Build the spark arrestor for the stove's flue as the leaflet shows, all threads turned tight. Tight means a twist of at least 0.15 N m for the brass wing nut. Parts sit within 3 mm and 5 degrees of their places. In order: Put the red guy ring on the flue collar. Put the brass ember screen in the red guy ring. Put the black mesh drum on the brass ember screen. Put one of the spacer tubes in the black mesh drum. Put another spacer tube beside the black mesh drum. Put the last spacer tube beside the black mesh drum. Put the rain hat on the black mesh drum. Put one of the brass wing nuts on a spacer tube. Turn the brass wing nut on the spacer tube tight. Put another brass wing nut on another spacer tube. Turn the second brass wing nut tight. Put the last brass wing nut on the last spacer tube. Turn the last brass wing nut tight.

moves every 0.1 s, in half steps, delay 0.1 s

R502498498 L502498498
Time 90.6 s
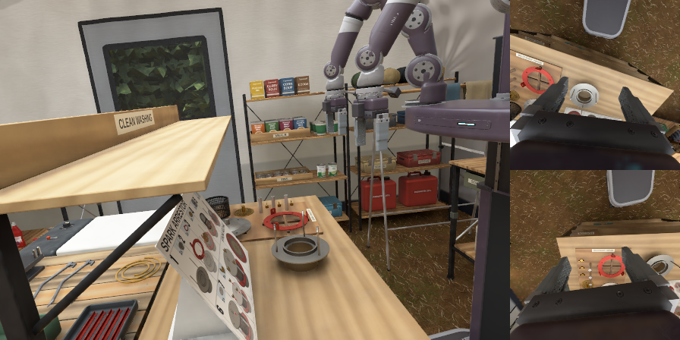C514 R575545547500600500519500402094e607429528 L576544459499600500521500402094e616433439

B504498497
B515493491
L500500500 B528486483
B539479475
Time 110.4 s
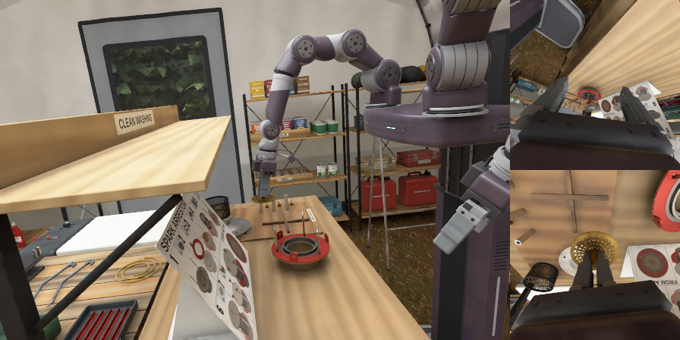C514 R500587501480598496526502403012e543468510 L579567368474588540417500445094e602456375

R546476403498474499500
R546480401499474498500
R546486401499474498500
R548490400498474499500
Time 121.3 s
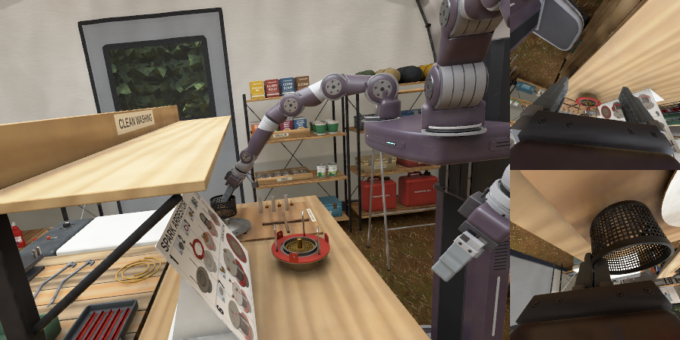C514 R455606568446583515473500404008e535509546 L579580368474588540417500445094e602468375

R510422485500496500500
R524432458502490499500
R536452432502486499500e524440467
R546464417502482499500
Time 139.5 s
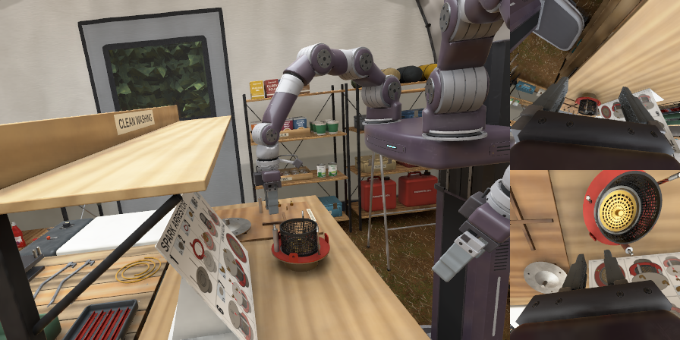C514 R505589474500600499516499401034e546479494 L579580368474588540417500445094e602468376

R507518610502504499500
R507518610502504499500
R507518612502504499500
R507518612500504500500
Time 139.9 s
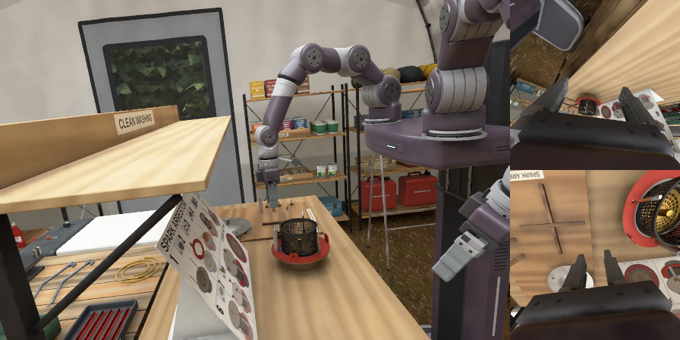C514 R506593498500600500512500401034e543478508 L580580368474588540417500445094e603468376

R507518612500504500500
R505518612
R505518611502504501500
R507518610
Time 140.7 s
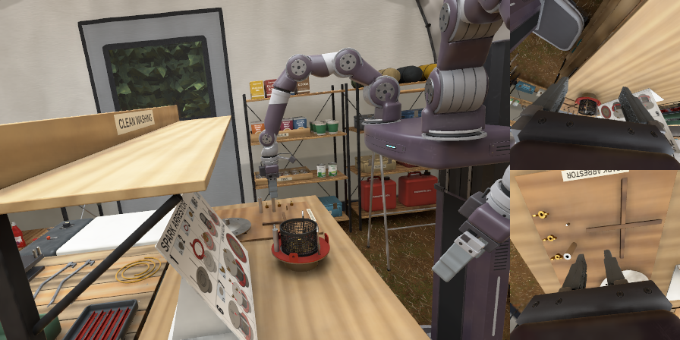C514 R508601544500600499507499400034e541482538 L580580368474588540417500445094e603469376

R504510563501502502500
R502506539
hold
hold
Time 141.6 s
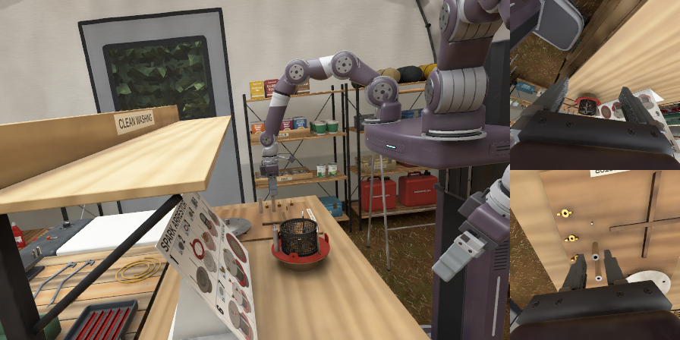C514 R509602553500600499506499400034e542484544 L579580368474588540417500445094e603468376

hold
hold
hold
R502518501502500499500
R501536502
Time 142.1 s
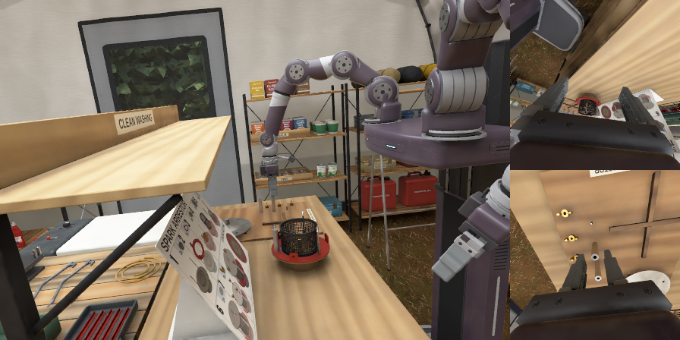C514 R509603552500600500506500400034e541486544 L579580368474588540417500445094e603468376

R501540502
R502532501
R502518501
hold
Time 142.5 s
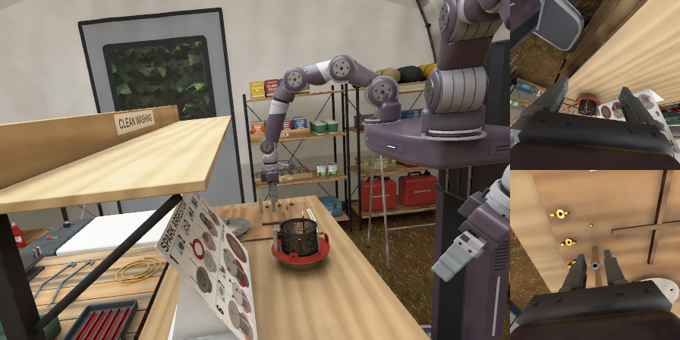C514 R509611553500600500506500400034e539492544 L579580368474588540417500445094e603468376

R502498501
R502498501500500500466
hold
hold
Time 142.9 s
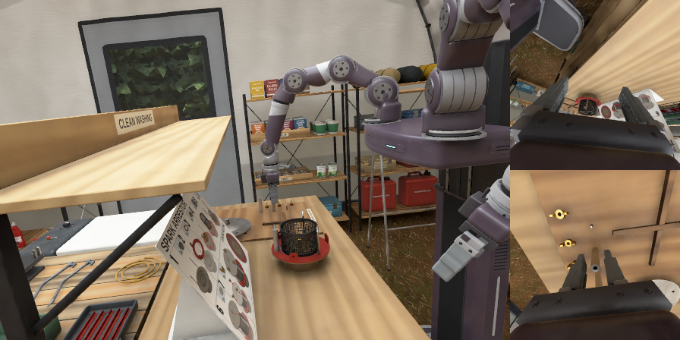C514 R509611553500600500506500400014e539492544 L580580368474588540417500445094e603468376

hold
hold
hold
R502478499
R503456497500498500500
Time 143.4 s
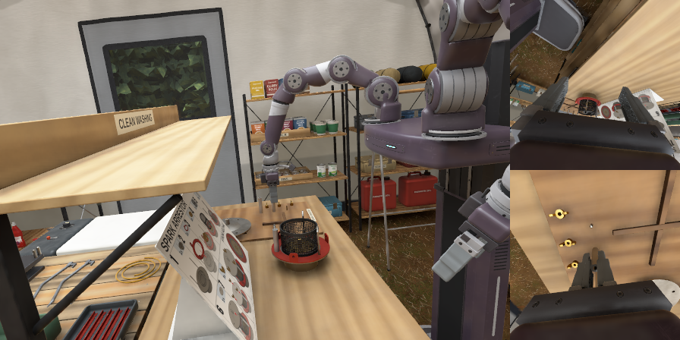C514 R509609553500600500506500400014e540490544 L579580368474588540417500445094e603468376

R506444482500492500500
R510442460500484500500
R515450434499472498500
R518460414498464499500
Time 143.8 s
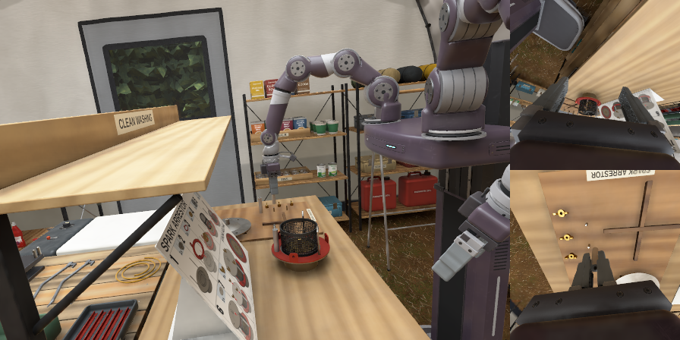C514 R510598544500600501518501402014e543479537 L580580368474588540417500445094e603468376

R520464406498460499500
R522466403498458501500
R522466403498460501500
R522466405498460499500
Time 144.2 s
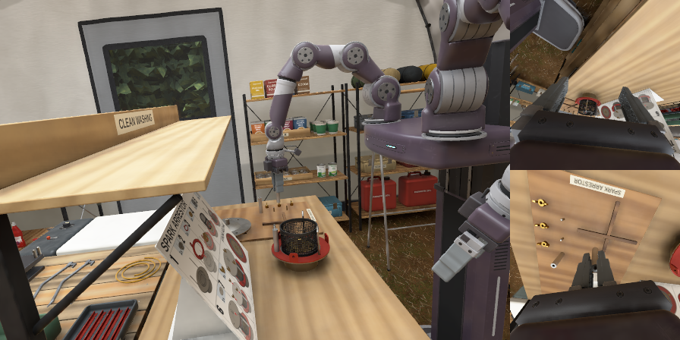C514 R514591523499600501546501411014e546471524 L579580368474588540417500445094e602468376

R522466405499458498500
R522466403498458499500
R522466403498460499500
R522466403498460499500
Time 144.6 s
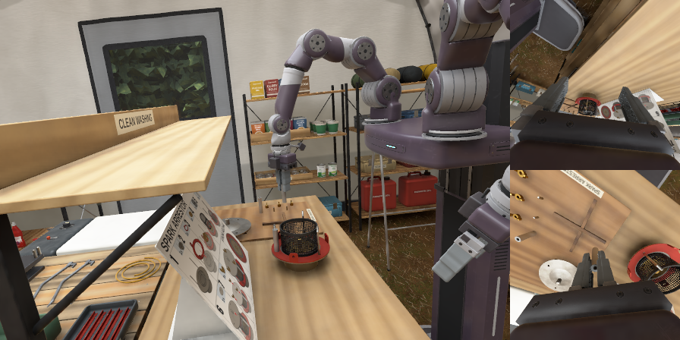C514 R518583503500600501571500430014e552465511 L579580368474588540417500445094e602468376

R520466406498460501500
R522468405498460501500
R521476409498460499500
R519486416498464499500
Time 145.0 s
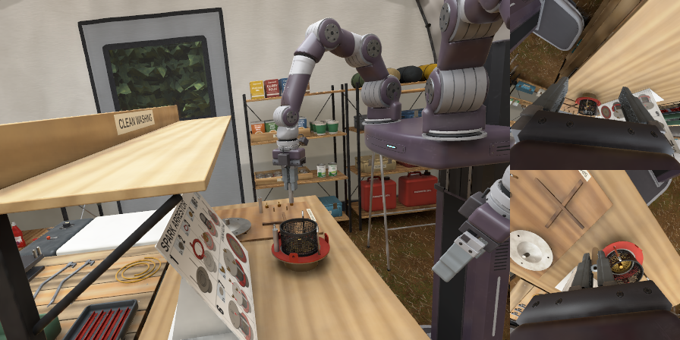C514 R522577485499600500587501450014e557462502 L580580368474588540417500445094e602468376

R514494436498472499500
R509500458500482500500
R505500480500492500500
R503500495
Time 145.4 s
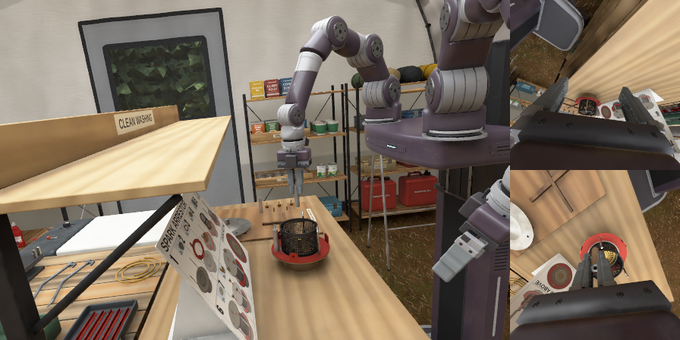C514 R525577472500600501594500467014e559463494 L579580368474588540417500445094e602468376

R502498501498500501500
R501498502
hold
R502500501
R506502500
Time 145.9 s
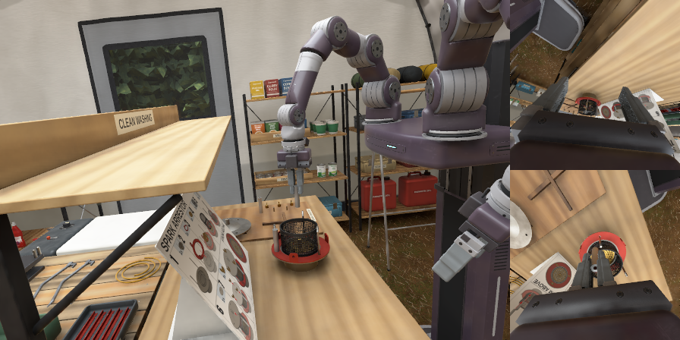C514 R524577472500600500594500467014e559463494 L580580368474588540417500445094e602468376

R511502501
R513502501
R513504501499500498500
R513504501
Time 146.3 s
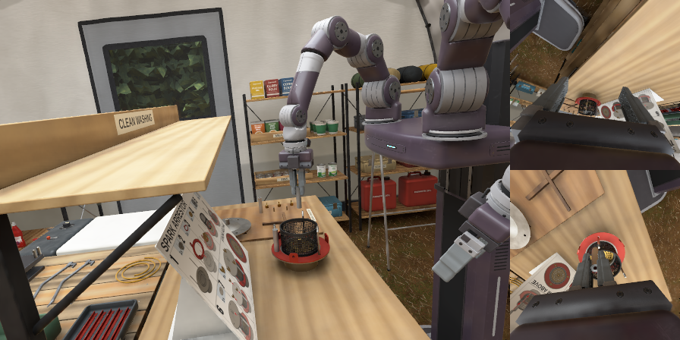C514 R526578472500600500594500467014e560463493 L580580368474588540417500445094e602468376

R511504501
R506504500
R504506499
R501508498
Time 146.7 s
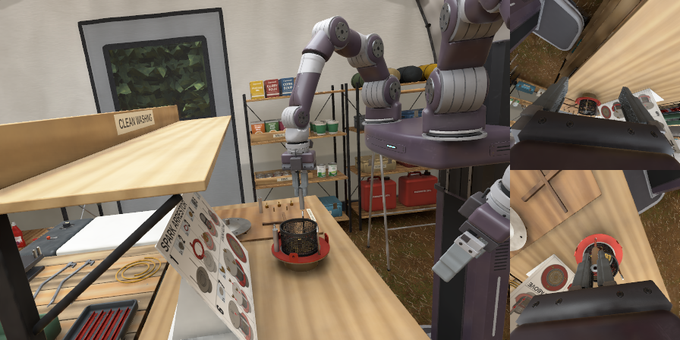C514 R528579471501600500594499467014e560464493 L580580368474588540417500445094e602468376

R499510498
R500508500
R501508502
hold
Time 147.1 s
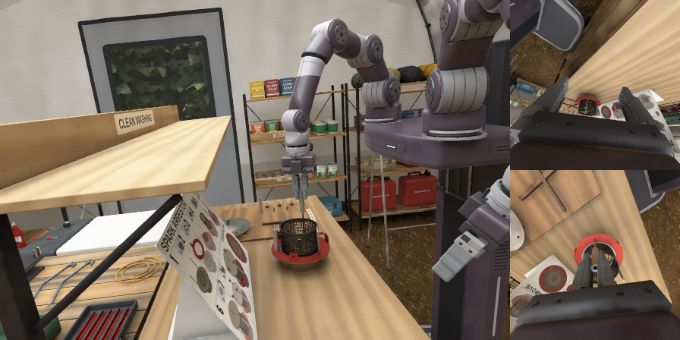C514 R528581471501600500594499467014e559465492 L580580368474588540417500445094e602468376

hold
hold
R503504503
R503512503
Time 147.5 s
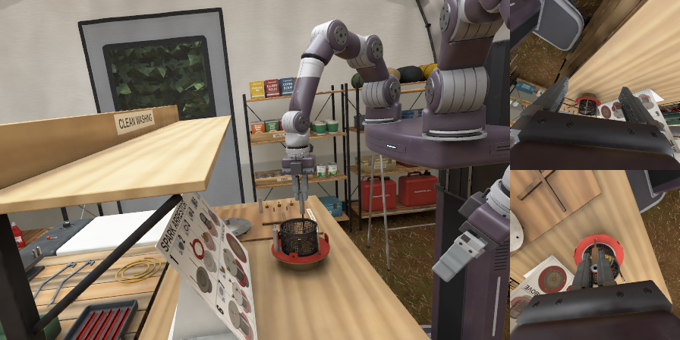C514 R528582471501600500594499467014e559466492 L580580368474588540417500445094e602468376

R502514501
R501514502
R501522502
R502532501
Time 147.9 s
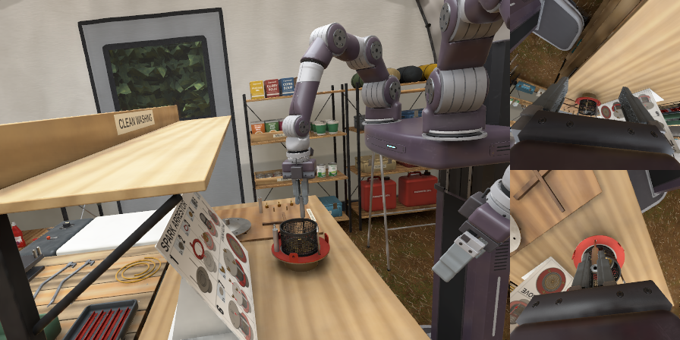C514 R528586471501600500594499467014e557469491 L580580368474588540417500445094e602468376

R502540501
R503546503
R503546503
R502540501
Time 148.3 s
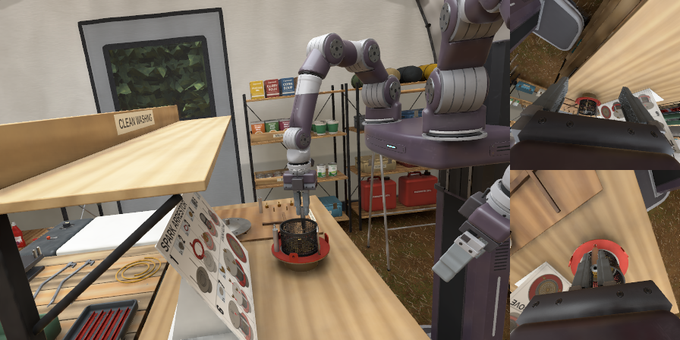C514 R528596471501600500594499467014e554477489 L579580368474588540417500445094e602468376

R501528502
R502518501
R502508501
hold
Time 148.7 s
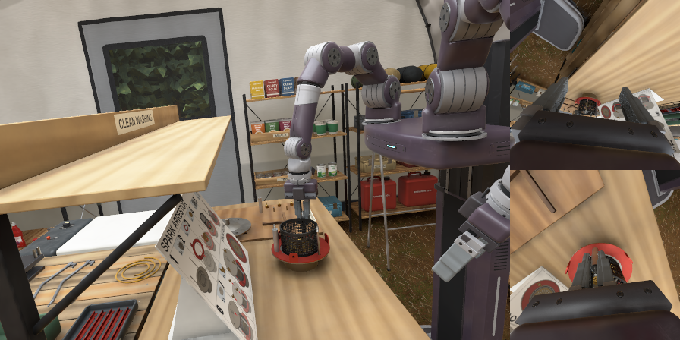C514 R528601471501600500594499467014e553481488 L580580368474588540417500445094e602468376

hold
R501500502500500500512
hold
hold
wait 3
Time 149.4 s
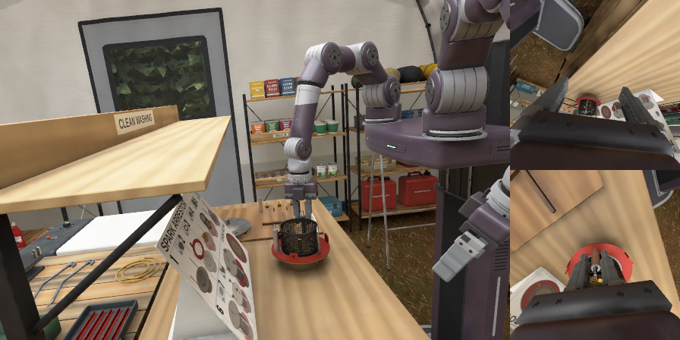C514 R528601471501600500594499467026e553481488 L580580368474588540417500445094e602468376

R502484501
R503462503
R499444513498502501500
R489434530500506500500
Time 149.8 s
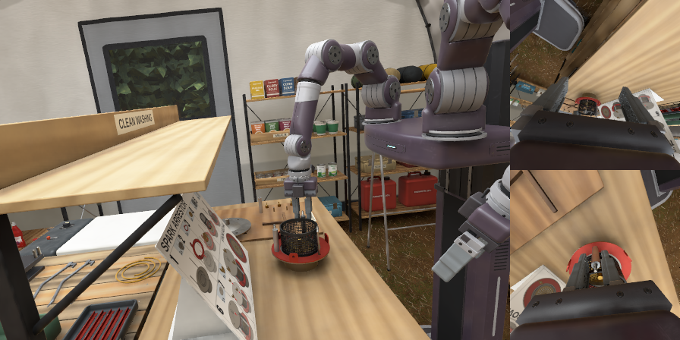C514 R528596471501600500594499467026e555475490 L579580368474588540417500445094e602468376

R477450554500514500508
R467484579500520500500
R461510595500524500500
R457518601500526500500
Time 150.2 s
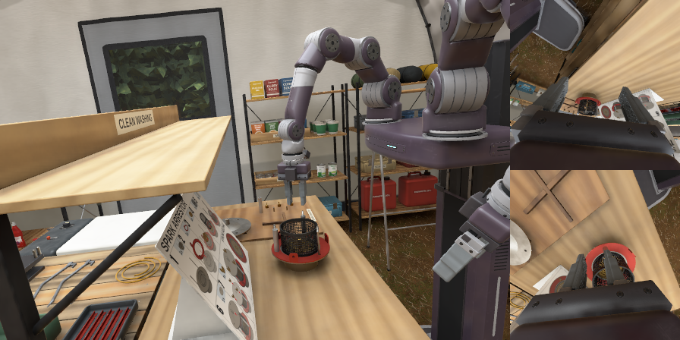C514 R522589484500600499590499456034e552471500 L580580368474588540417500445094e602468376

R457520601502526499500
R460520600502526501500
R460518600502526501500
R459518600502526501500
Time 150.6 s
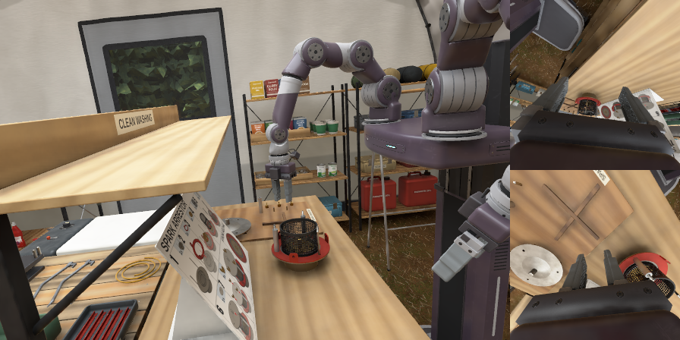C514 R514592503501600499581499442034e546474511 L579580368474588540417500445094e603468376

R457520601501526502500
R459520602501526502500
R460520600502526501500
R459518600502526501500
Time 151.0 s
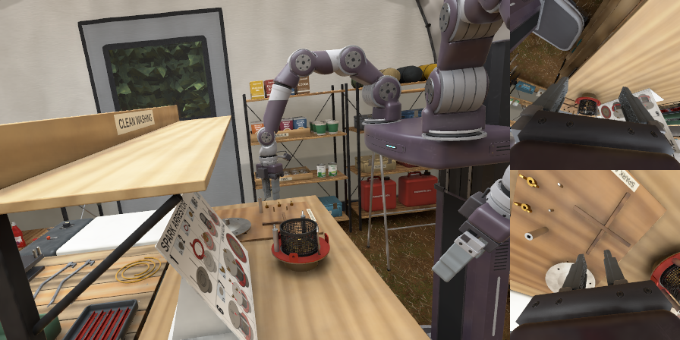C514 R505597524500600499569499427034e541480525 L579580368474588540417500445094e603468376

R460518598502526501500
R462518591501524502500
R469516577501520502500
R478510558502514501500
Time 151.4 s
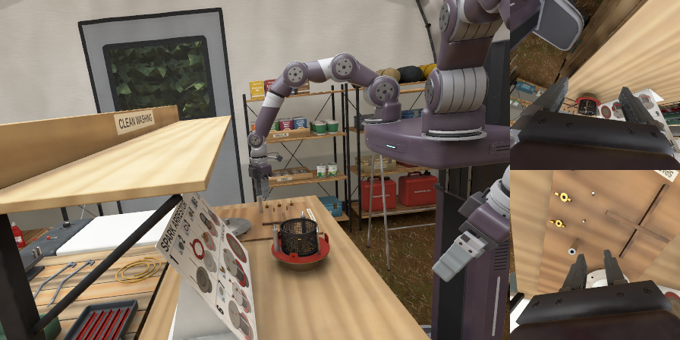C514 R496601546500600499552499415034e537490540 L579580368474588540417500445094e603468376

R488506534502508501500
R495502514
hold
hold
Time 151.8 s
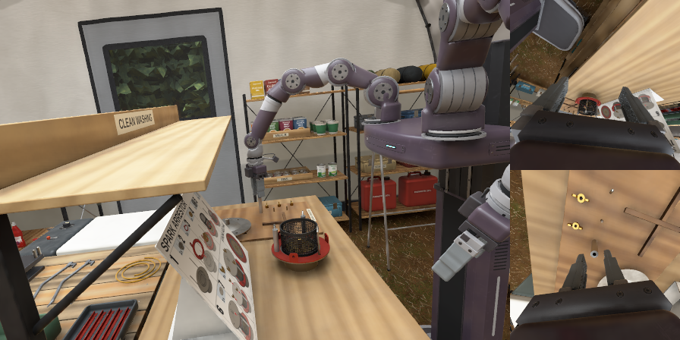C514 R493603552500600500548500412034e537492542 L579580368474588540417500445094e603468376

hold
R501518502500502500500
R501536502
R502540499
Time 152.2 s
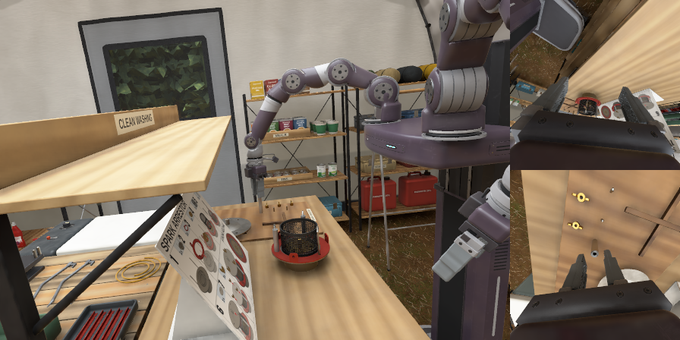C514 R493605552500600500547500412034e536496542 L580580368474588540417500445094e603468376

R502532499500500500500
R502518501
hold
hold
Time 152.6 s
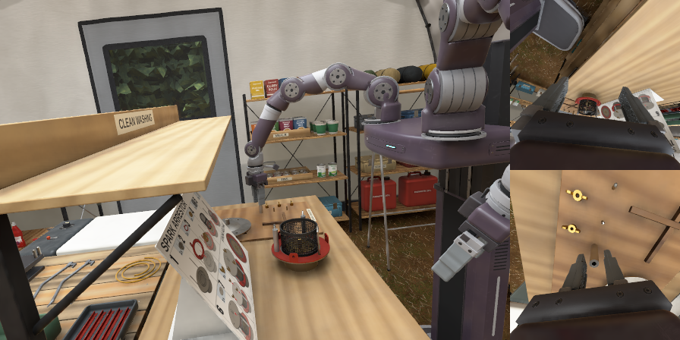C514 R493611552500600500547500412034e536500542 L579580368474588540417500445094e603468376

R502500499500500500466
R502500499
hold
R502498501
